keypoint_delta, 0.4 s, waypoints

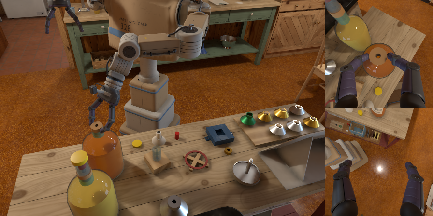R -447 365 1027, 11 90 -42, -86 -12 -49, 126, tips 0 -74 146, 0 74 147. L -229 548 581, -38 78 -49, -79 0 61, 40, tips 0 28 145, 0 -29 146. Base. Camera 1549, 0 63 78, 100 -1 0

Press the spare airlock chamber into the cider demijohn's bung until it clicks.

R500500500500500500500500500 L520482513481500516523500485t500514501i500488500 B500500500
